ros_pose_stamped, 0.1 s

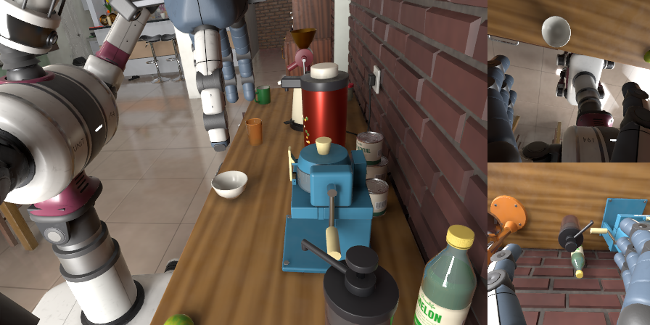R 530 -316 478, 2 0 -100, 3 100 0, 117, tips 0 -68 146, 23 66 147, 0 66 147, -23 66 147. L 432 159 442, 0 0 -100, 0 -100 0, 126, tips 0 76 145, 23 -74 147, 0 -74 147, -23 -74 147. Camera 574 -659 593, -8 87 -48, 99 3 -12
right_pose: {position: {x: 0.5298, y: -0.3158, z: 0.4779}, orientation: {x: 0.015, y: 1.000, z: 0.001, w: 0.010}}
right_gripper: {position: 0.1165}
right_thumb: {thumb_x: 0.0000, thumb_y: -0.0684, thumb_z: 0.1457}
right_index: {index_x: 0.0230, index_y: 0.0658, index_z: 0.1473}
right_middle: {middle_x: 0.0000, middle_y: 0.0658, middle_z: 0.1473}
right_ring: {ring_x: -0.0230, ring_y: 0.0658, ring_z: 0.1473}
left_pose: {position: {x: 0.4315, y: 0.1593, z: 0.4419}, orientation: {x: -1.000, y: 0.000, z: 0.000, w: 0.000}}
left_gripper: {position: 0.1261}
left_thumb: {thumb_x: 0.0000, thumb_y: 0.0758, thumb_z: 0.1449}
left_index: {index_x: 0.0230, index_y: -0.0741, index_z: 0.1465}
left_middle: {middle_x: 0.0000, middle_y: -0.0741, middle_z: 0.1465}
left_ring: {ring_x: -0.0230, ring_y: -0.0741, ring_z: 0.1465}

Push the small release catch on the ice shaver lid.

right_pose: {position: {x: 0.5396, y: -0.2766, z: 0.4659}, orientation: {x: 0.058, y: 0.998, z: 0.008, w: 0.035}}
right_gripper: {position: 0.1008}
right_thumb: {thumb_x: 0.0000, thumb_y: -0.0594, thumb_z: 0.1447}
right_index: {index_x: 0.0230, index_y: 0.0558, index_z: 0.1462}
right_middle: {middle_x: 0.0000, middle_y: 0.0558, middle_z: 0.1462}
right_ring: {ring_x: -0.0230, ring_y: 0.0558, ring_z: 0.1462}
left_pose: {position: {x: 0.4316, y: 0.1596, z: 0.4419}, orientation: {x: -1.000, y: 0.000, z: 0.000, w: 0.000}}
